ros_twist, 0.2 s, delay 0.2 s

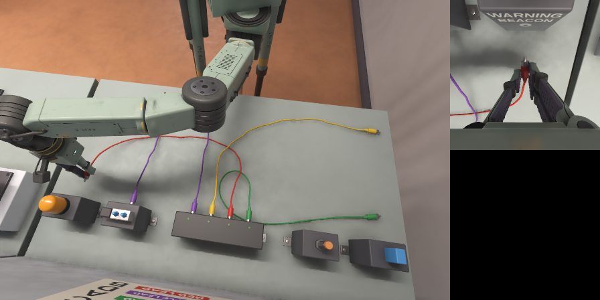R 509 -547 63, 8 -3 -100, -38 -93 0, 14. Base. Camera 793 -204 677, -37 8 -93, 24 97 -1

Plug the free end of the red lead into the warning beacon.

twist: {linear: {x: 0.073, y: -0.030, z: 0.002}, angular: {x: 0.00, y: 0.00, z: 0.00}}
gripper: {position: 0.000}
cmd_vel: {linear: {x: 0.000, y: 0.000}, angular: {z: 0.00}}
